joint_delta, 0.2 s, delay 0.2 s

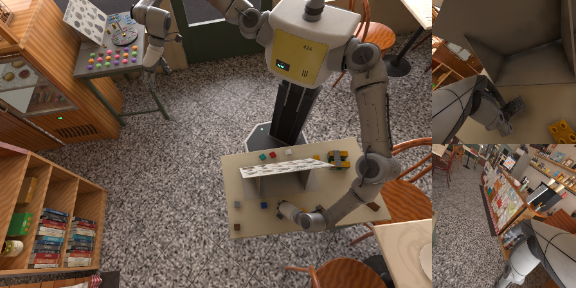R joints 56 113 -48 112 -82 55 -157, 503 -439 554, 0 0 -100, 100 0 0, 104, tips 9 -10 133, 25 112 135, 6 113 135, -11 113 131. L joints 59 46 -119 57 -7 44 47, 573 279 38, 0 0 -100, 15 99 0, 5, tips 17 -36 122, 19 -66 124, 7 -47 72, -11 -45 64. Torso joints 867. Base. Camera 886 225 1268, -32 -34 -88, -58 81 -11

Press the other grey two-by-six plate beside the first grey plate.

R500501500501500500500500 L502619514663474419522495t501493498i501506497m500500498r500499498 B500500500
